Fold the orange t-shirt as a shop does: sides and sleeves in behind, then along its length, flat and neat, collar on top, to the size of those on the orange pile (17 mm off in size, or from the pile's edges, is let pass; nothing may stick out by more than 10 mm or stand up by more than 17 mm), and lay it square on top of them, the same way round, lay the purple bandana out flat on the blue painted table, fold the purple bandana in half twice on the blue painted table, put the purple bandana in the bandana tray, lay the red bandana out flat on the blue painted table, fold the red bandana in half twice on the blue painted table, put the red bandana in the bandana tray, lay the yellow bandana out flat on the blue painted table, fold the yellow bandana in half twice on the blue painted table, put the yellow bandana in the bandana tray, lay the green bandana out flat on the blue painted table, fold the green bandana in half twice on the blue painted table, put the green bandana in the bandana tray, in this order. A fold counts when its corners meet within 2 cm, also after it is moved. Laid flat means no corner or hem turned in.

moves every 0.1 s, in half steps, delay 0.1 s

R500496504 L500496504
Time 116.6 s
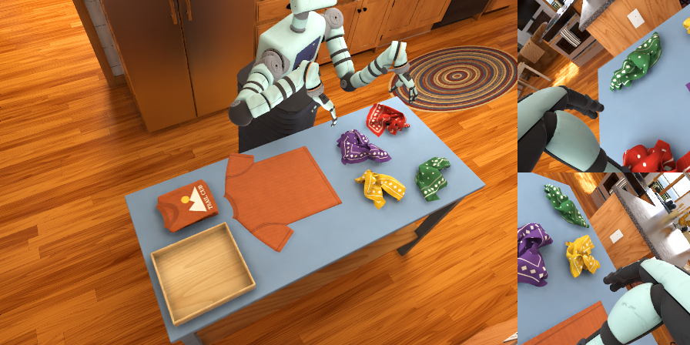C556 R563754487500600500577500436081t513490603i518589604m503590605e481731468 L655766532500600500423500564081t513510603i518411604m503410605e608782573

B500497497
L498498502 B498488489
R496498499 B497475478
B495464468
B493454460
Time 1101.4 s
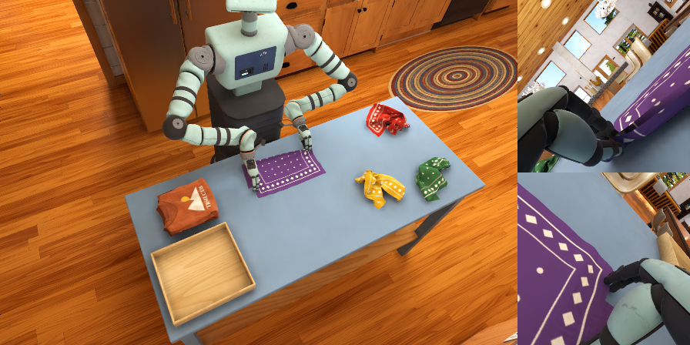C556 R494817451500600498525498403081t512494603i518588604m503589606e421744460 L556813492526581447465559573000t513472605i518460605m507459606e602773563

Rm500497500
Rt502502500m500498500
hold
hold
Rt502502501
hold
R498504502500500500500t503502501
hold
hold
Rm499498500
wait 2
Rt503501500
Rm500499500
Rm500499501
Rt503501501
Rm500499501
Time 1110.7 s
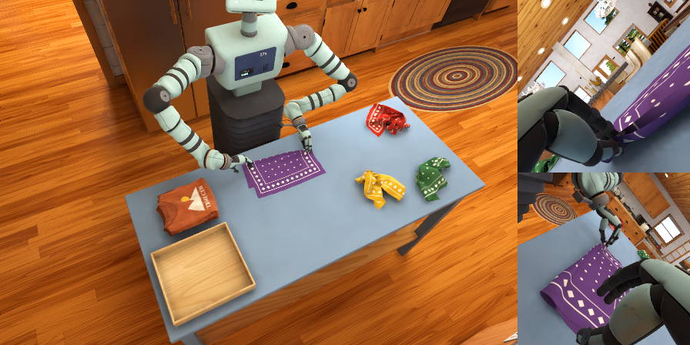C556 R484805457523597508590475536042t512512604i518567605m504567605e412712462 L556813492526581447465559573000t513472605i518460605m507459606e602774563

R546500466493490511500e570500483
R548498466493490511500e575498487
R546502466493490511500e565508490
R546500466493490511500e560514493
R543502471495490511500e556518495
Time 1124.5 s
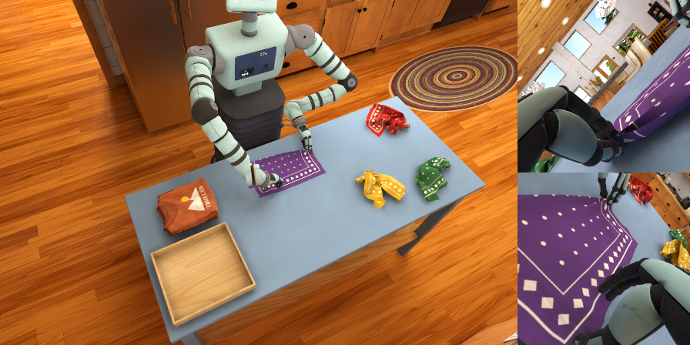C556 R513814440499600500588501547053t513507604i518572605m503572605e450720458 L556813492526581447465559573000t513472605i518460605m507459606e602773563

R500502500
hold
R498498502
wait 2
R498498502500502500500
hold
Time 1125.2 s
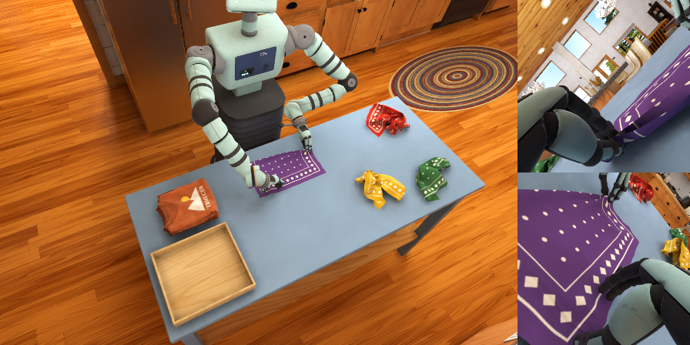C556 R513815439499600500588501547053t513507604i518572605m503572605e451722458 L556813492526581447465559573000t513472605i518460605m507459606e602773563

hold
hold
R500500500t500498500i500501500m500501500
R500506500
R498508502
R498506502i500501500m500501500
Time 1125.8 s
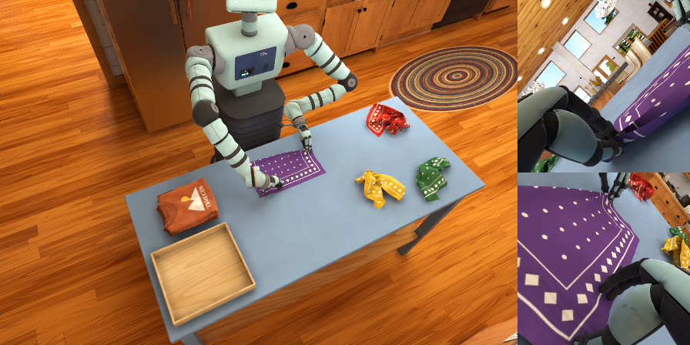C556 R513816439500600500589500546054t513505604i518573605m503572605e451723458 L556813492526581447465559573000t513472605i518460605m507459606e602773563

hold
R498504502
Ri500501500
Rm500502501
R498502502
Ri500502500
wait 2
Rm500503501
R498504502i500499500
hold
Rm500503502
hold
Rm500504502
hold
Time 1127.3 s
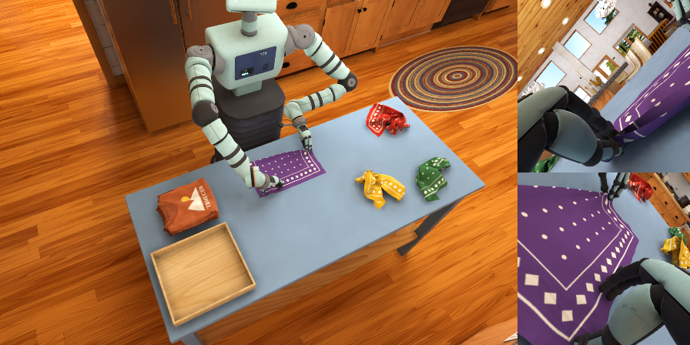C556 R513816439500600500589500546055t513505604i518573605m503572605e451723458 L556813492526581447465559573000t513472605i518460605m507459606e602773563

hold
R498504502500498500500
Rm500505501
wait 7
Rm500504500
hold
Rt499501500m500503500
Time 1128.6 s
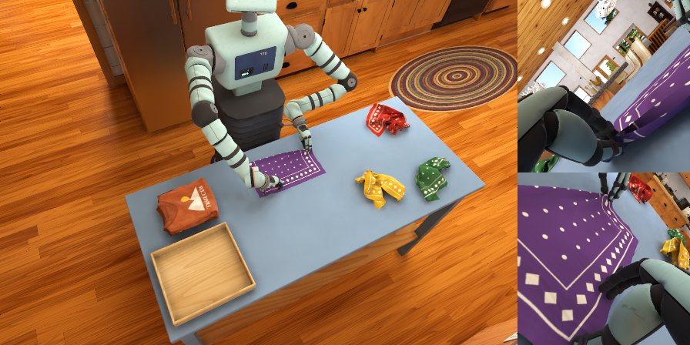C556 R513816439501600500588499547056t513505604i518573605m503575605e450724458 L556813492526581447465559573000t513472605i518460605m507459606e602773563

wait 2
R498502502500500500500t500505500i500495500m500496500
Rm500495500
R498504502i500495500
Rt500505500i500495500m500495500
Rt500505500i500495500m500495500
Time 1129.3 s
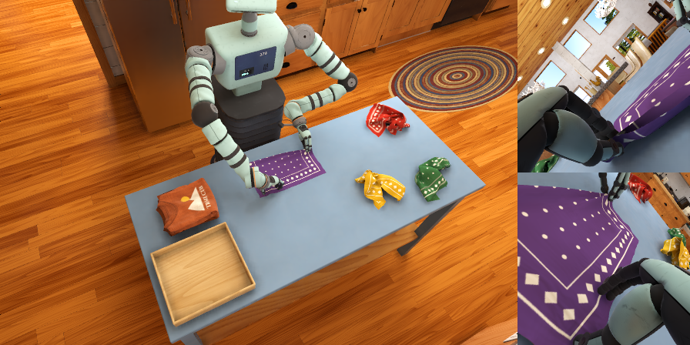C556 R513816439501600500588499547052t513506604i518569605m503572605e450724458 L556813492526581447465559573000t513472605i518460605m507459606e602773563

Rt500505500i500495500m500495500
Rt500505500i500495500m500495500
Rt500505500i500495500m500495500
Rt500505500i500495500m500495500
Rt500505500i500495500m500495500
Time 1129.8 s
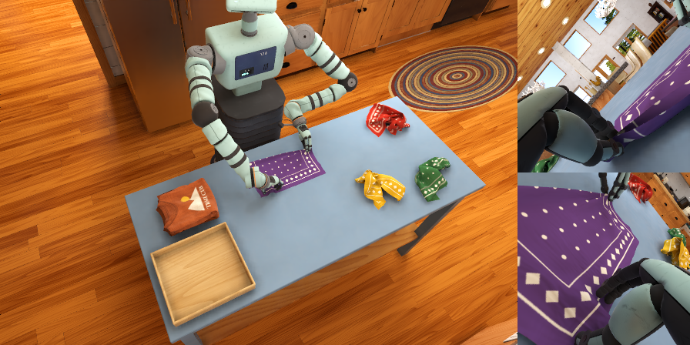C556 R513816439501600500588499547043t512510604i518564605m504566605e450724458 L556813492526581447465559573000t513472605i518460605m507459606e602773563

Rt500505500i500495500m500496500
Rt500505500i500495500m500496500
Rt501505500i500494500m500496500
Rt501505500i500494500m500496500
Rt501505500i500494500m500496500
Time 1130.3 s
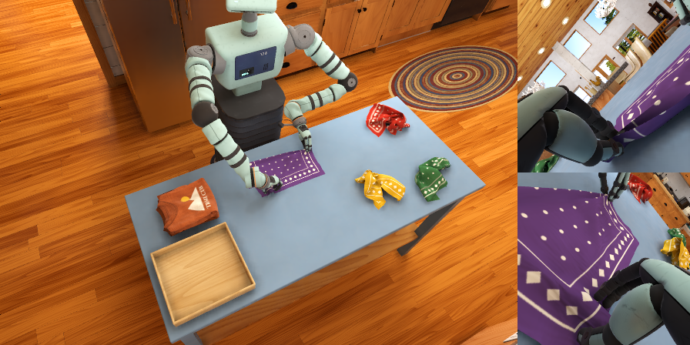C556 R513816439501600500588499547033t512514604i518558606m504560605e450724458 L556813492526581447465559573000t513472605i518460605m507459606e602773563

R496504502t500505500i500494499m500496500
Rt500505500i500493499m500496500
Rt500505500i500494500m500496500
Rt500505500m500496500
Rt500505500i500495500m500496500
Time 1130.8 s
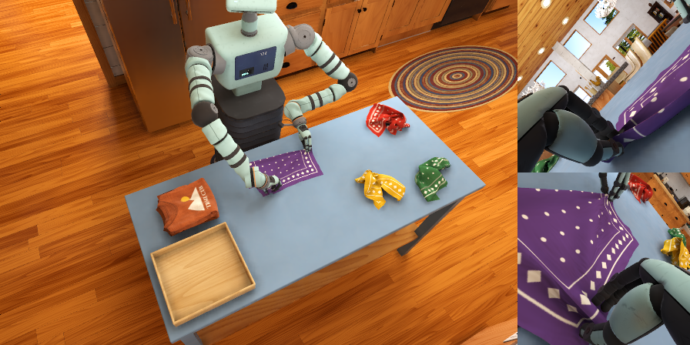C556 R513816439501600500589499547021t512518604i518551605m504554605e450723458 L556813492526581447465559573000t513472605i518460605m507459606e602773563

Rt500505500i500494500m500495500
Rt500506500i500494500m500495500
R496504500t500506500i500493499m500495500
Rt500506500i500498499m500495500
Rt500506500m500495500
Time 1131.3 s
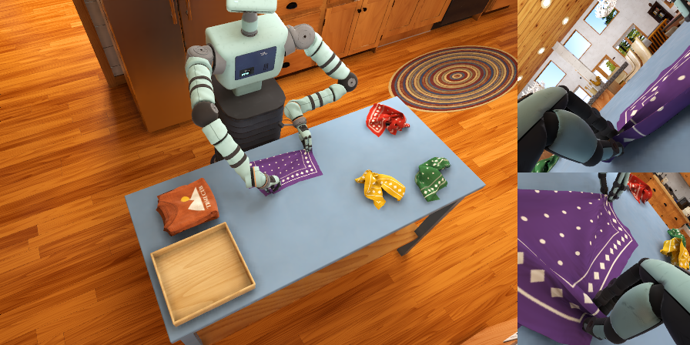C556 R513816440501600500588499547009t512525605i518545606m504547605e450724458 L556813492526581447465559573000t513472605i518460605m507459606e602773563

Rt500506500m500495500
Rt500507500m500495500
Rt500502500m500495500
Rt501507498i500495499m500498499
Rt501512496i499492498m500496498
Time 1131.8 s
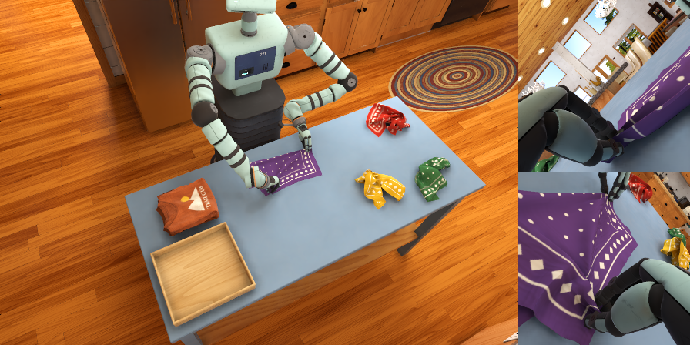C556 R513816439501600500588499547002t512529606i518545605m503542606e450723458 L556813492526581447465559573000t513472605i518460605m507459606e602773563

R498504502t501514495i499491497
Rm500496498
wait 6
R498504500
hold
hold
hold
